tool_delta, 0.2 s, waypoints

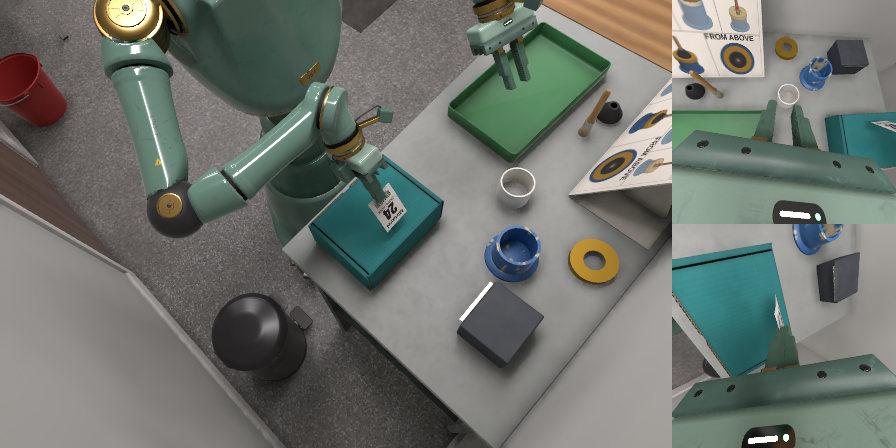R -27 848 418, 36 86 -35, 61 -50 -61, 0. L 241 778 608, 35 74 -57, -86 0 -51, 22. Base. Camera 1053, -12 91 39, 99 13 0

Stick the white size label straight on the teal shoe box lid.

R500491505495498500501 L497514506494501507478 B500500500
